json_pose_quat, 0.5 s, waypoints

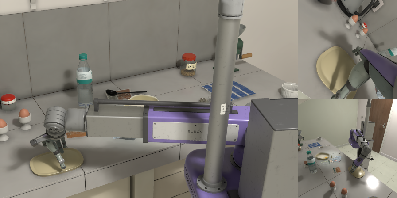R 265 647 31, 0 -19 -98, 90 42 -8, 93, tips 18 -23 118, 22 131 99, 4 132 103, -13 58 113, -31 69 106. Camera -997 510 906, 88 -13 -46, -14 -99 2
{"arm": {"position": [0.265, 0.647, 0.031], "rotation": [0.051, 0.533, 0.840, -0.082], "gripper": 0.093, "thumb": [0.018, -0.023, 0.118], "index": [0.022, 0.131, 0.099], "middle": [0.004, 0.132, 0.103], "ring": [-0.013, 0.058, 0.113], "little": [-0.031, 0.069, 0.106]}}

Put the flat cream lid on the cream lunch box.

{"arm": {"position": [0.265, 0.646, 0.024], "rotation": [0.056, 0.534, 0.840, -0.077], "thumb": [0.018, -0.020, 0.118], "index": [0.021, 0.131, 0.099], "middle": [0.004, 0.132, 0.102], "ring": [-0.009, 0.034, 0.096], "little": [-0.022, 0.044, 0.100]}}
